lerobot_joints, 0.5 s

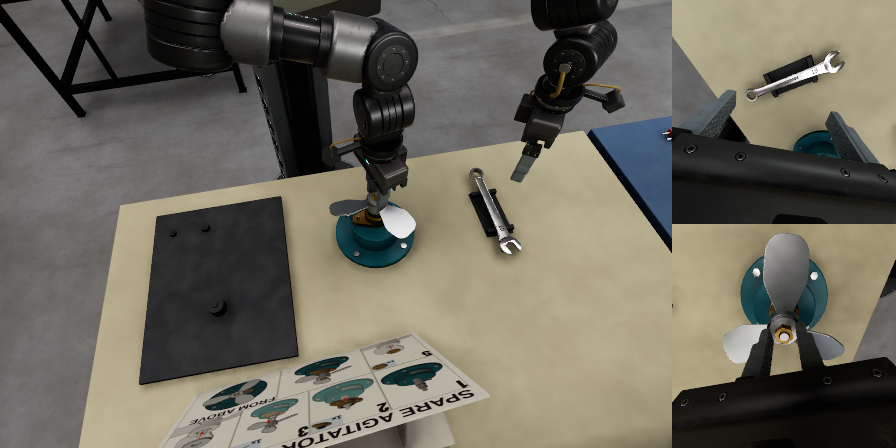R joints 105 4 -113 88 -69 16 84, 537 -53 140, 0 0 -100, -100 0 0, 28. L joints 118 15 -139 84 -52 30 -164, 606 225 178, 0 0 -100, 62 -78 0, 110. Torso joints 754. Camera 908 -285 732, -50 19 -85, 43 90 -5
{"right_j1.pos": 105.0, "right_j2.pos": 4.2, "right_j3.pos": -112.9, "right_j4.pos": 88.0, "right_j5.pos": -68.7, "right_j6.pos": 15.7, "right_j7.pos": 83.8, "right_grip.pos": 26, "left_j1.pos": 117.9, "left_j2.pos": 15.2, "left_j3.pos": -138.9, "left_j4.pos": 84.2, "left_j5.pos": -51.6, "left_j6.pos": 30.5, "left_j7.pos": -163.8, "left_grip.pos": 100, "t1.pos": 754.5}

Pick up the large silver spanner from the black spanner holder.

{"right_j1.pos": 109.4, "right_j2.pos": 9.2, "right_j3.pos": -112.0, "right_j4.pos": 90.8, "right_j5.pos": -70.9, "right_j6.pos": 18.9, "right_j7.pos": 81.3, "right_grip.pos": 26, "left_j1.pos": 108.6, "left_j2.pos": 15.8, "left_j3.pos": -128.6, "left_j4.pos": 76.9, "left_j5.pos": -61.2, "left_j6.pos": 24.8, "left_j7.pos": -138.8, "left_grip.pos": 40, "t1.pos": 754.6}
